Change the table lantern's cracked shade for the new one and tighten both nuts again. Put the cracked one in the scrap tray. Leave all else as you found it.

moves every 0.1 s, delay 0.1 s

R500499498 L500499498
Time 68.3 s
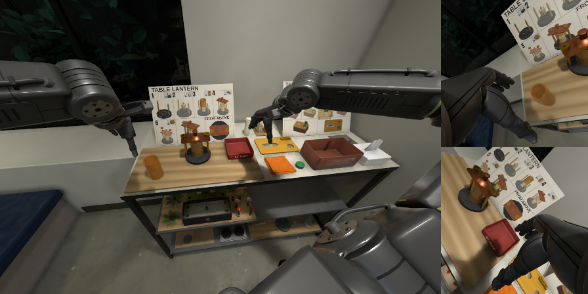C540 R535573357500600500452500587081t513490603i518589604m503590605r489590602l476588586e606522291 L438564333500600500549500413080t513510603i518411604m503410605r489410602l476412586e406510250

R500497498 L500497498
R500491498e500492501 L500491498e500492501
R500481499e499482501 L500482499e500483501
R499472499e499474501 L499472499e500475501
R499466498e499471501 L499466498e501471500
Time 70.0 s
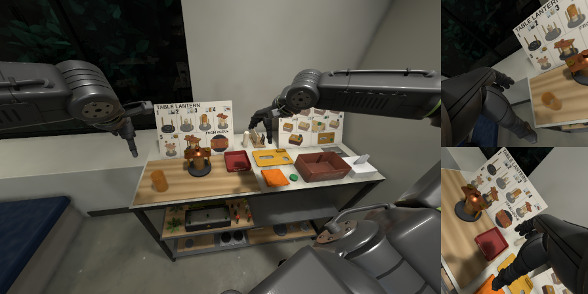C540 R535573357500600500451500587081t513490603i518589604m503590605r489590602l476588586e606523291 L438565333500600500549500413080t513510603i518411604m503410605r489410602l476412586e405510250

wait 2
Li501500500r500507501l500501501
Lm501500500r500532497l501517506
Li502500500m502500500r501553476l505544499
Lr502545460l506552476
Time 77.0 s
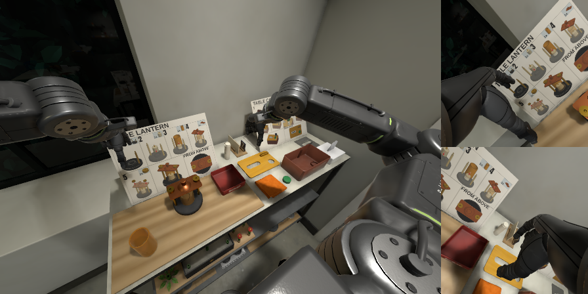C540 R527576355498600498463501593034t513507605i513571605m506537563r492534556l482533550e604552306 L433569326499600500536500407080t513511603i520411604m505410605r491466555l482467550e398512243

R457516487501530498500t502526495i502477495m500500498r500500498l501500498e451431530 L474521466500520500500
R449521484501534499500t500501500i500498500m499500500r500499500l501500500e425421533 L467528456500526500500
R439525481501539499500t500503500i500497500r500500501e397416532 L461533448500531500500
R433527479501541499500t499492502i499509502m500500501r500500501l500500501e375423523 L457535444500533500500
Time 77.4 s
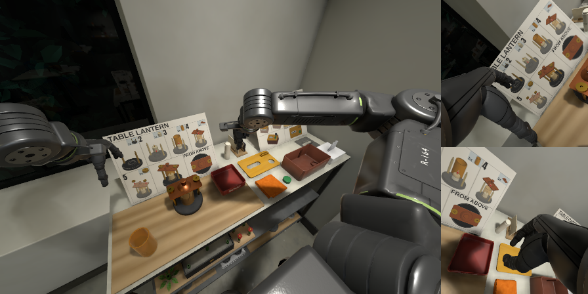C540 R512582351500600499492501600007t514525603i514553603m505537561r492534555l482533549e589532316 L425575316500600500515500401080t513511603i520411604m505410605r491466555l482467550e386520230

R431528479501541500500e362437507 L457536444500534499500
R432529479501541500500e360455492 L459535445500533499500
R439530481502540500500e371476482 L464532450500530500500
R449532484502538500500e391497482 L469527456500526500500
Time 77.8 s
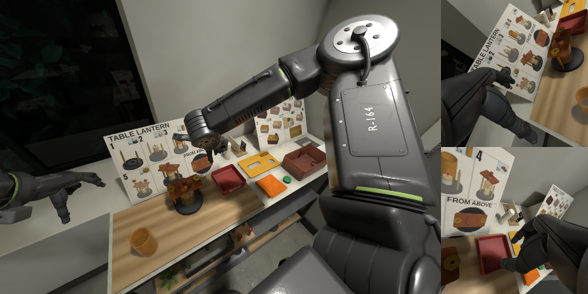C540 R492591345501600499537501593019t513517605i513561605m505537562r492534556l482533550e549510321 L412587299500600500478500402080t513511603i520411604m505410605r491466555l482467550e378535208

R465533488501531501500e421512488 L477520467500520500500
R481532493501523501500 L484514477499515500500
R493523497500514501500 L492508487
R499513499
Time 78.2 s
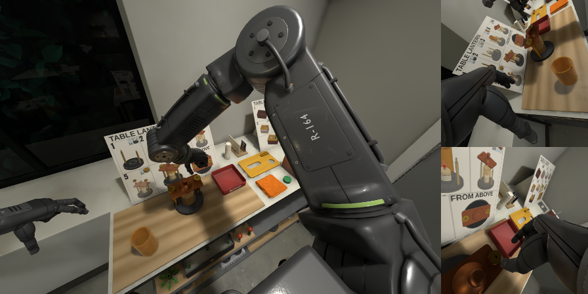C540 R478602342501600500569499572019t513517605i513562605m505537562r492534556l482533550e520510317 L403595287500600501454501411080t513511603i520411604m505410605r491466555l482467550e378545195

hold
hold
hold
R501499499
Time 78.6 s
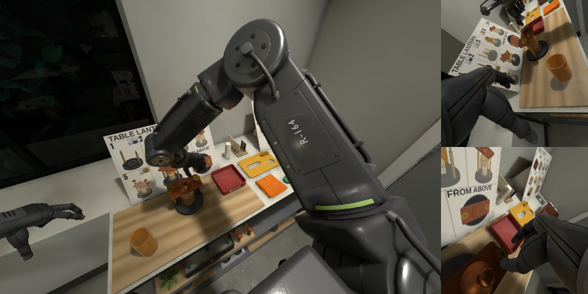C540 R477605341500600500574500568019t513517605i513562605m505537562r492534556l482533550e516513317 L402596286500600500451500413080t513511603i520411604m505410605r491466555l482467550e377546193

hold
hold
R503499500 L503499500
hold
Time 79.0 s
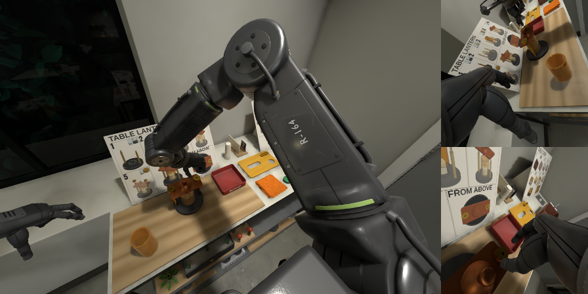C540 R477605341500600500573500568019t513517605i513562605m505537562r492534556l482533550e517513317 L402596286500600500451500413080t513511603i520411604m505410605r491466555l482467550e377546193

hold
R502499499
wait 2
R502508500
R503516500
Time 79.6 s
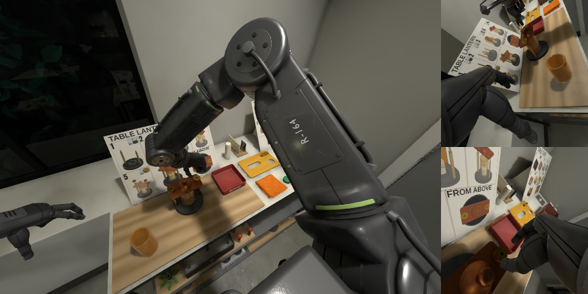C540 R477605341500600500573500568019t513517605i513562605m505537562r492534556l482533550e517513317 L402596286500600500451500413080t513511603i520411604m505410605r491466555l482467550e377546193

R503520500
R502518500
R502514499
R501510499 L502499499
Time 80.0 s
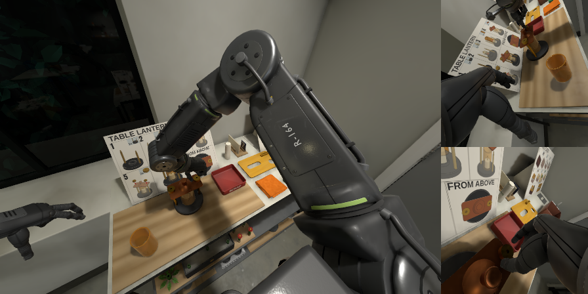C540 R478611341500600500573500568019t513517605i513562605m505537562r492534556l482533550e515516319 L402596286500600500451500413080t513511603i520411604m505410605r491466555l482467550e377546193

hold
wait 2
R502500500
hold
hold
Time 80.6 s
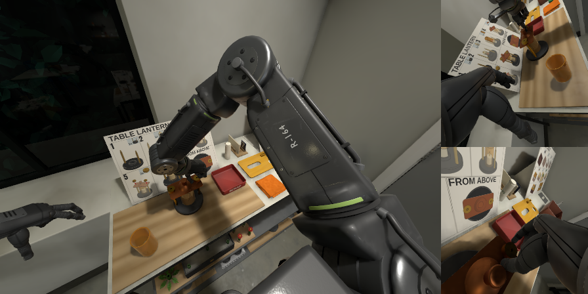C540 R478613341500600500573500568019t513517605i513562605m505537562r492534556l482533550e514517319 L402596286500600500451500413080t513511603i520411604m505410605r491466555l482467550e377546193

Rt500508500i500495500
R501500499500498501500
R501500499500496501500t500508500i500495500
R501500500500495500500t500501499i500495500
R502500500500494500500t500505498i500495499
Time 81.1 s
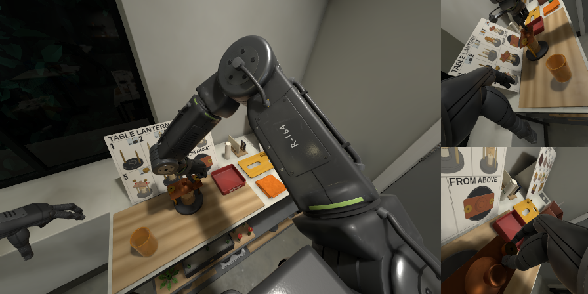C540 R478613341500600500572500569012t513523605i513558606m505537562r492534556l482533550e515517319 L402596286500600500451500413080t513511603i520411604m505410605r491466555l482467550e377546193

R502500500500492500500t501512497i501490497m500500498r500500498l500500498e505502503
R501499499500487500500t501518495i502485495m500500497e510503507
R501499499500482500500t501518494r500500497l501500498
R502499500500473500500i502485495m500500497l501501498e522504512
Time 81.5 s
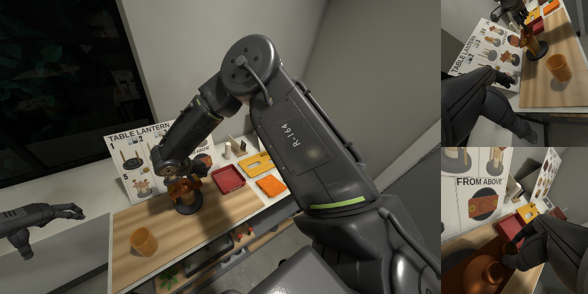C540 R478613341500600500566500575010t513524605i513556605m505537561r492534554l482533549e516517320 L402596286500600500451500413080t513511603i520411604m505410605r491466555l482467550e377546193

R502499500500464501500t501517495r500500498
R502499500500450501500m500500497r500500498l500500498e542504515
R502500500500439501500r500500498l500500498e560514521
R501500499500431500500e579531527
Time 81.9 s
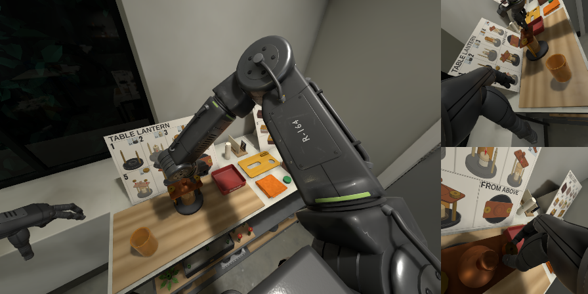C540 R478613341500600500534500594010t513524605i512556605m505537557r492534552l483533546e525518324 L402596286500600500451500413080t513511603i520411604m505410605r491466555l482467550e377546193

R501499499500428501500t500517495m500500498r500500498l500500498e591546525
R501499499500427501500e593554517
R502499500501427501500e584552506
R502500500501430501500i503484495m500501498r500501498l500501499e565542499
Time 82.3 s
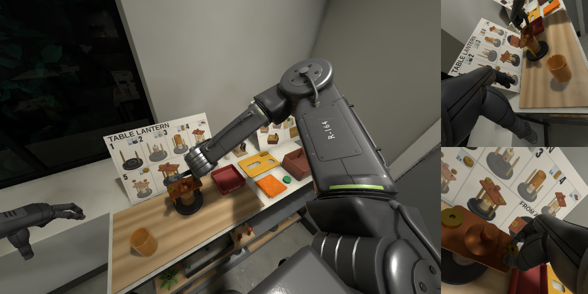C540 R477613341501600498458502591010t512525605i512557605m506537555r492533549l482533544e550529331 L402596286500600500451500413080t513511603i520411604m505410605r491466555l482467550e377546193

R502500500501434502500
R502500500500439502500e518504496
R501499501500445503500e510509499
R500499502500449503500t502514495r499501499l500501500
